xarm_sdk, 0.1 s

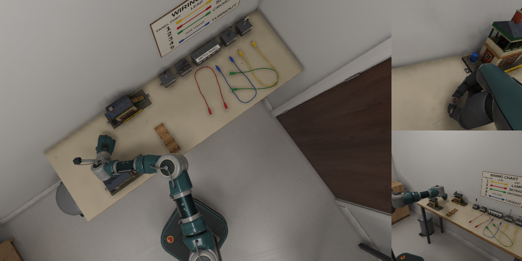R 701 -265 25, 37 14 -92, 38 -92 1, 0, tips 15 37 123, 16 58 124, 7 44 65, -9 41 58, -21 40 53. Base. Camera 276 -451 1277, 6 -9 -99, -84 -54 0
arm.set_servo_cartesian([700.9, -265.4, 25.1, 179.1, -23.6, 22.9])
arm.set_gripper_position(0)
arm.move_thumb(15.0, 37.0, 123.1)
arm.move_index(15.9, 58.2, 124.3)
arm.move_middle(6.7, 43.6, 65.2)
arm.move_ring(-9.4, 40.6, 57.8)
arm.move_little(-21.0, 39.8, 52.6)
base.move(0.0, 0.0, 0.0)

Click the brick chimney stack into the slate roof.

arm.set_servo_cartesian([699.1, -264.7, 36.3, 179.2, -23.5, 23.1])
arm.move_thumb(17.0, 54.5, 116.4)
arm.move_index(18.6, 41.1, 117.5)
arm.move_middle(6.7, 44.6, 63.2)
arm.move_ring(-9.9, 41.5, 56.7)
arm.move_little(-21.0, 40.8, 51.7)
base.move(0.1, -0.2, 0.0)
